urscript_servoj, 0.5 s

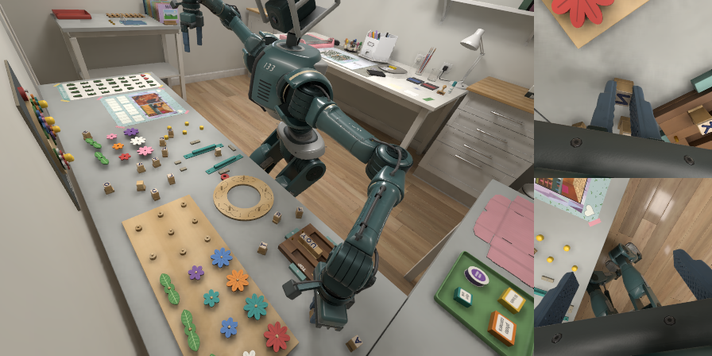R joints 134 72 -99 115 -63 114 -102, 331 -331 282, 0 -1 -100, -51 -86 1, 110. L joints 99 111 -103 73 88 -85 -61, 187 722 30, 1 0 -100, -40 -92 0, 17. Torso joints 310. Base. Camera 423 861 598, -31 -68 -66, -94 30 13
servoj([2.3397, 1.2558, -1.7303, 2.0011, -1.0953, 1.9885, -1.7818]) # right
rq_move(0) # right
servoj([1.7299, 1.9356, -1.7957, 1.2788, 1.5446, -1.4751, -1.0584]) # left
rq_move(216) # left
set_torso([0.310])
set_base([0.000, 0.000, 0.0000])

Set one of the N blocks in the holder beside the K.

servoj([2.3423, 1.2537, -1.7286, 1.9975, -1.0925, 1.9920, -1.7818]) # right
servoj([1.7000, 2.0957, -1.5880, 1.5880, 1.5171, -1.6593, -1.2898]) # left
rq_move(232) # left
set_torso([0.308])
set_base([0.000, 0.000, -0.0001])
